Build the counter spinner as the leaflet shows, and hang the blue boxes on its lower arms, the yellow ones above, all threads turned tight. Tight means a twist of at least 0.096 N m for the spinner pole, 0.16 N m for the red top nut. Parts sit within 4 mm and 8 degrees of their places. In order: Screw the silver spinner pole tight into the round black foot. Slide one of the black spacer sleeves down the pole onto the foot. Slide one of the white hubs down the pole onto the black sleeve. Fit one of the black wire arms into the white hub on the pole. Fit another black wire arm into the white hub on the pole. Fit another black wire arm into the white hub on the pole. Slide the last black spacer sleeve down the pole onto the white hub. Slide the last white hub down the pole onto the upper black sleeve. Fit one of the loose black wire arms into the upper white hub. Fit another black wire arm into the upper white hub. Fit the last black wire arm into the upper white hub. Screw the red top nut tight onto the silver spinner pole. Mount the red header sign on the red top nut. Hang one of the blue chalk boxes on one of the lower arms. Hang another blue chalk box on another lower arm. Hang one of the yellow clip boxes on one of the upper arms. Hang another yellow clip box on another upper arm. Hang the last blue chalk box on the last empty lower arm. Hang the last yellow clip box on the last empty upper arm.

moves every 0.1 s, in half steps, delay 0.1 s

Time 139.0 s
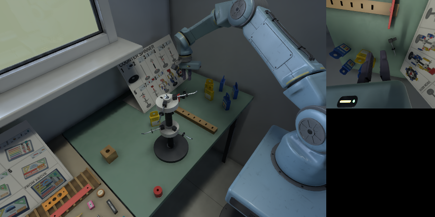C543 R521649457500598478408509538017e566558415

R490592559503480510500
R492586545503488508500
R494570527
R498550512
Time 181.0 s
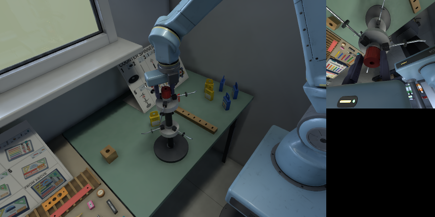C543 R501605378501600500595499531041e560502356

R500500500500500500500
hold
R500500500500512500497
R499500494500544500500
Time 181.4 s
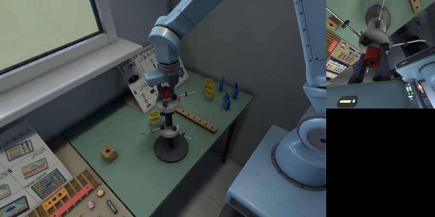C543 R501605378501600500595499531031e560502356

R499500490500574500500
R498500488500594500500
R496500487500604500500
R494500487500608500500
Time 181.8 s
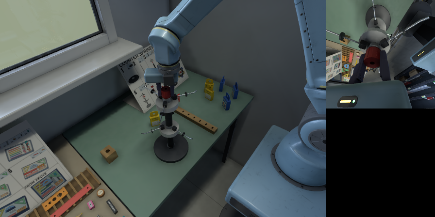C543 R501605376501600500598499482031e559502352

R491500489500606500500
R489500492500608500500
R489500494500606500500
R486500496500608500500
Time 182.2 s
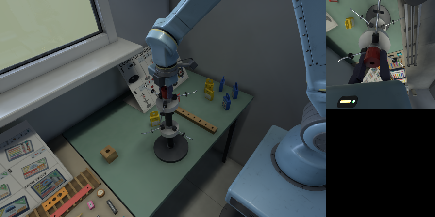C543 R499605373500600500554500416031e556502347

R486500498500608500500
R488500500500608500500
R489500505500606500500
R489500507500608500500e475508474
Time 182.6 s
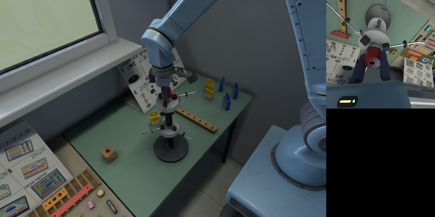C543 R496605373500600500475500403031e552503343

R491500507500608500500
R493500509498608500500
R497500510498606500500
R499500510500608500500
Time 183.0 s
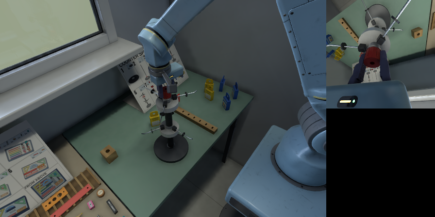C543 R494605376500600500412500453031e547504338

R501500510500606500500
R503500510498606500500
R505500509498608502500
R507500507500608502500e478510471
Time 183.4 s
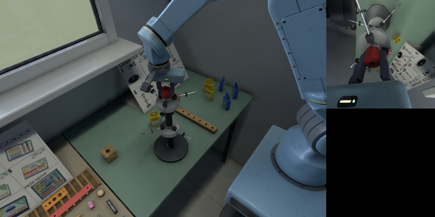C543 R494605379501600501409500541031e542507332

R509500505500606500490e476512466
R510500503498606500490
R512500502498608502490
R512500500500606502500
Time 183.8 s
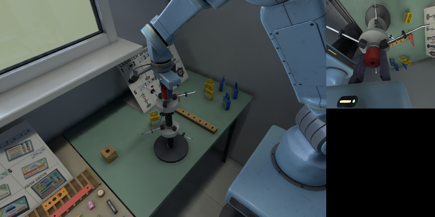C543 R496605381501600501459500591030e538509327

R512500498500608502500
R511500493500608502500
R509500491500606502500
R508500489500606502500
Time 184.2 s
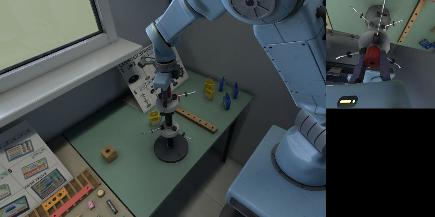C543 R500605380501600501548499588030e532514316

R506500489500602502500
R503500490500588502500
R501500492500564502500
R501500496500532502500
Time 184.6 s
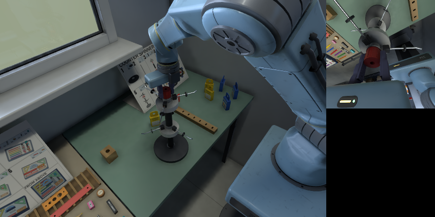C543 R501605378501600500593499537030e526520308

R500500498500512502500
hold
hold
R498500500500504500513
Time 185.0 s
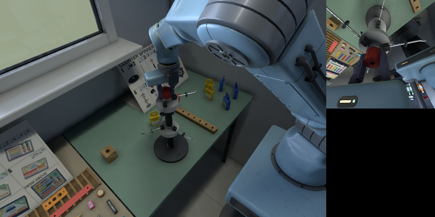C543 R501605378501600501595499530030e526520307

hold
hold
hold
R500500500
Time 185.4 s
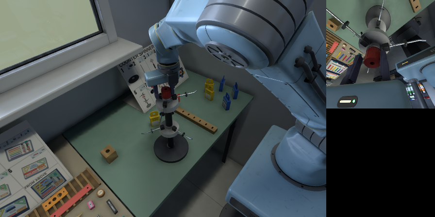C543 R501605378501600501596499528043e525521307

R506500501
R508500501
hold
hold
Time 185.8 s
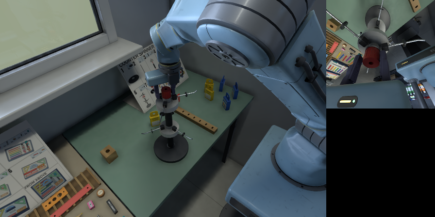C543 R502605378501600501596499528043e526520307

R502478500
R502452502e512494489
R501438506500490500500e512492489
R498440514500476500500e521478509
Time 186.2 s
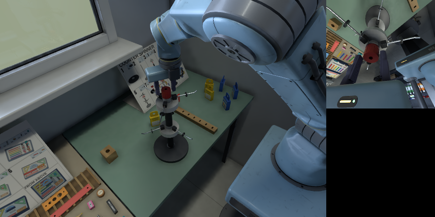C543 R503598378501600501596499529043e528519305

R499464538500458502500
R498494560500444502497
R496526574502438500500
R497546576502438502475
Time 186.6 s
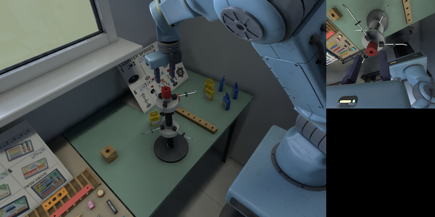C543 R502593388499600501580500560041e530515318

R499560579502436502500
R499568581502436500500
R499576581502436500500
R499580579502436500500
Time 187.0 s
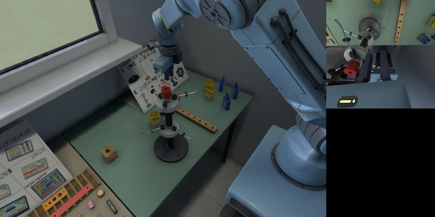C543 R502605403499600501548500588018e527518333

R501586579502436500500
R500590575502438500500
R500592573500438500500
R501592569500436500500
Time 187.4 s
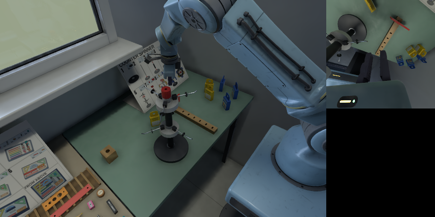C543 R502624420499600501501499600018e522528354

R503596567502436500500
R503598563502438498500
R502594555502440498500
R504590547500444498500
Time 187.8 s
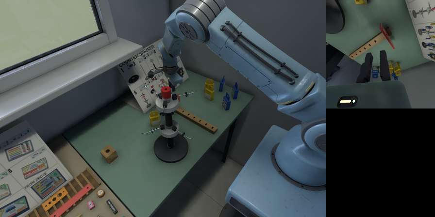C543 R502645435499600500455500589018e522543374

R504572531500458498500
R502552514500474500500
R501526504
R502508502502498500500
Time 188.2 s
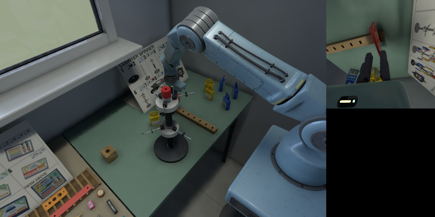C543 R503661442500600499428501570018e523555385

hold
R498498498500500500500
hold
R500502500
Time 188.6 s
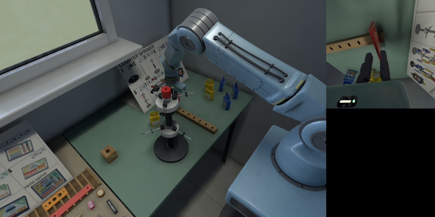C543 R503662442500600500428500569018e523556385

R500516500
R500532500
R500538498
R500536498
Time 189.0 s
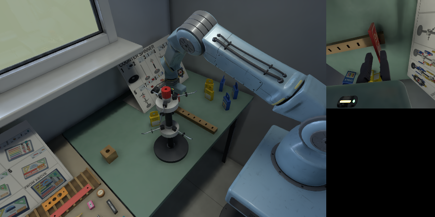C543 R503667442500600500428500569018e522559387

R505530497
R507522495
R505510495498500498500
hold
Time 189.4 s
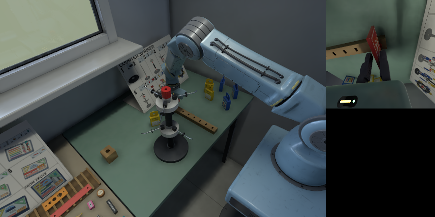C543 R504672441500600500428500569018e522562388

R500500500500500500500
R500500500500500500481
hold
hold
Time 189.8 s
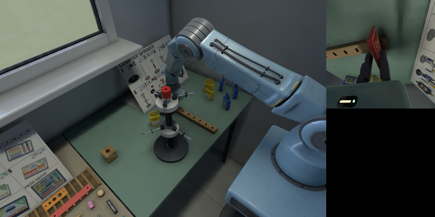C543 R504672441501600499428501569018e522562388

hold
hold
hold
R500498500
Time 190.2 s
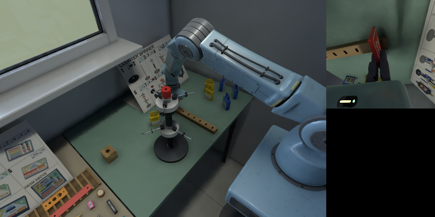C543 R504672441501600499428501569005e522563387

R500486500
R500474500
R500470500
R500474500
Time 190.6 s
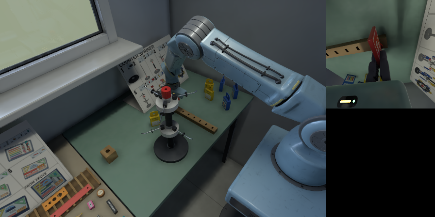C543 R504669441501600499428501569004e522560387

R500484500
hold
hold
R501474496
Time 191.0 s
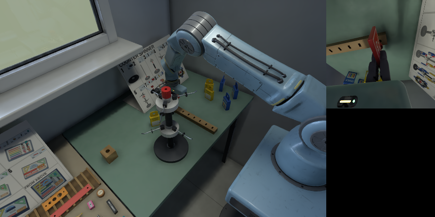C543 R504666441501600499428501569004e522558386

R498446488500500502500
R496420471
R496404459
R493394447498498502500
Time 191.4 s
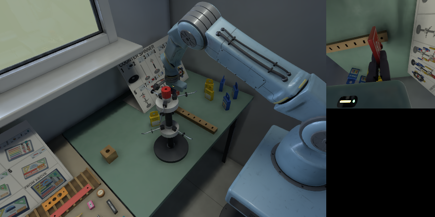C543 R503653437500600499428501569004e524544379

R492392438
R493396436496500499500
R492396430
R494396430
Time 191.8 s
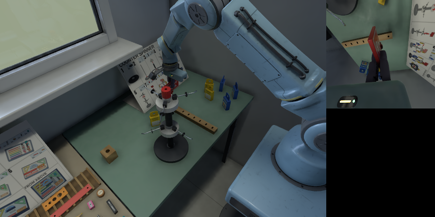C543 R502630424499600498427501568004e530526364

R492398428
R492402426
R491402422
R493402420500500500500
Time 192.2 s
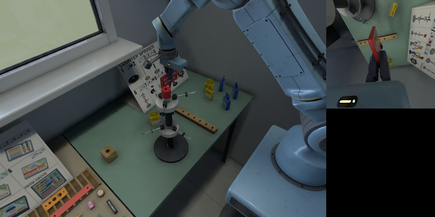C543 R500610410499600498427501568004e536515352

R493404420
R491408416
R491418416502500498500
R493440420503500496500
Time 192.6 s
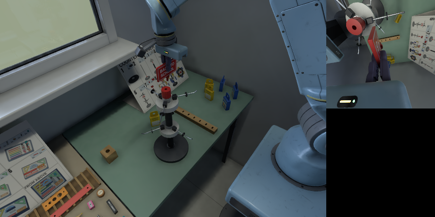C543 R498587390499600498427500568004e551502334

R494466426503502496500
R494504457
R496528483
R498524498
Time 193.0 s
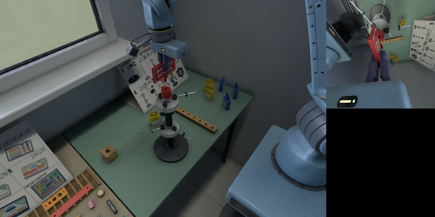C543 R497583377501600500428500569004e554500329

hold
R502500500
hold
hold
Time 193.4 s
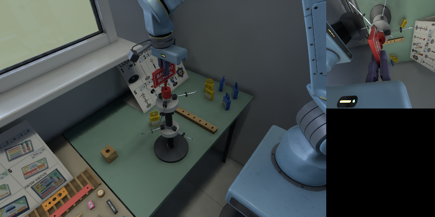C543 R497585377501600500427501569004e554500330

hold
R500508498
R498518498
R498522498
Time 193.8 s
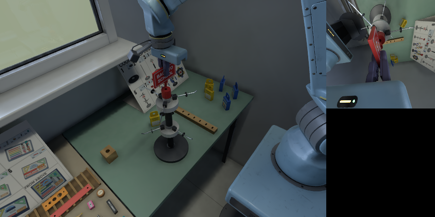C543 R497585377501600500427501569004e554500330

R500518500502498500500
R500510500
hold
hold
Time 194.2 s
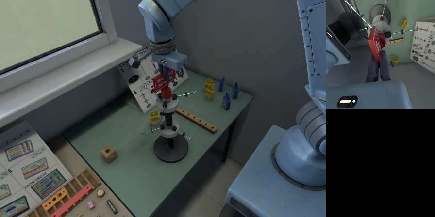C543 R497589377501600501427500568004e552501330

hold
R500510500
R500518500500500500511
R500514500
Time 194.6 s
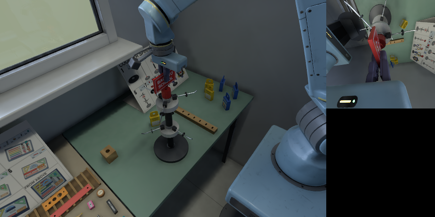C543 R497591377501600501427500568008e551501330

hold
hold
hold
R495500503
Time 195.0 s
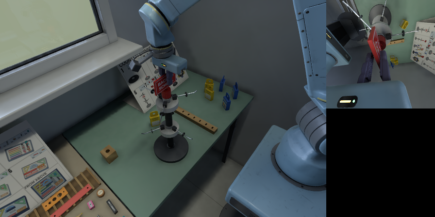C543 R497592377501600501427500568017e551501330

R493500507
hold
hold
hold
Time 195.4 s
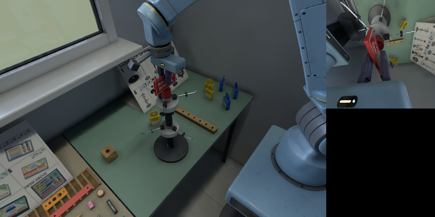C543 R496592378501600501427500568017e550502330

hold
R500476500
R500452500
R506436503
R512436512500502500500
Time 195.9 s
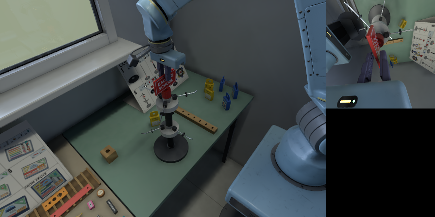C543 R496585378501600501427500568017e554500330

R541458540503508494500
R572492566508516489507
R582524576508518489500
R582542576508518489540
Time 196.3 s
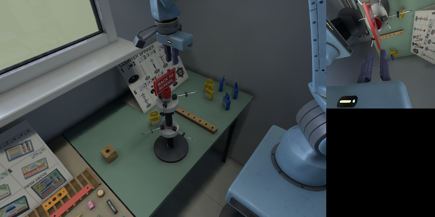C543 R505578386505600503431501573019e558498331

R578554576508518489540e477512521
R577558573507516491535e470516524
R575562569507516493500
R573566569507516495500
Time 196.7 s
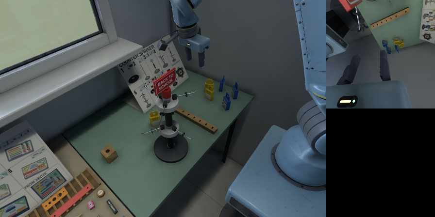C543 R523589403513599507441502581056e554501337

R572568566505516495500
R572570566505516495500
R570572564505516497500
R568576564502516498500
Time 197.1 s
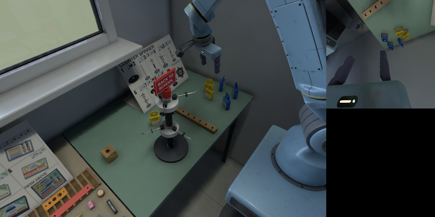C543 R539604417518598509452500588065e547507348

R566580562502516498500
R562582559502516500500
R561584555502516500500
R561588553500516500500
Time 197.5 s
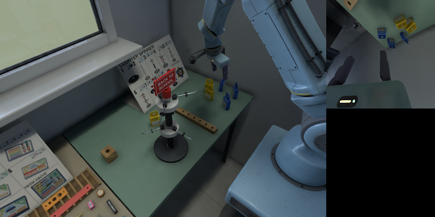C543 R555624432520598508465499594065e542520371

R556592548500514502500
R551596543500514502500
R544598534498514502500
R531592523497512504500
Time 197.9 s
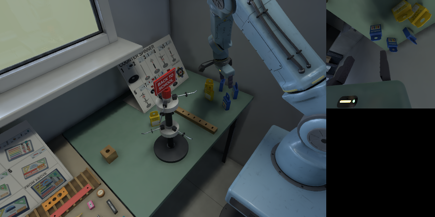C543 R566642442520598506474500597065e543531386

R521576511499508504500
R514554504500506502500
R506528501
R500508500
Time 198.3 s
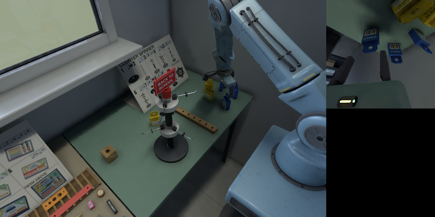C543 R572659445519598503482501598065e546543398

hold
hold
R502524500
R504550503
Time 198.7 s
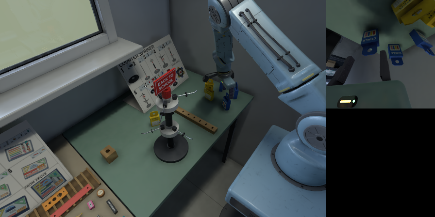C543 R572661445519598503482501598065e546544399

R508560503
R508556501
R509544495
R507530491
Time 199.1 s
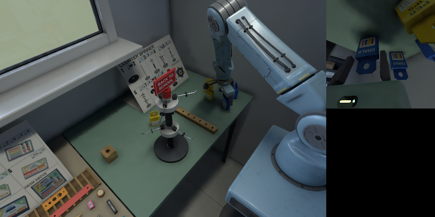C543 R574673445519598503482501598065e547551404

R505514491
hold
hold
R500500502500500500460
R500500502500500498460
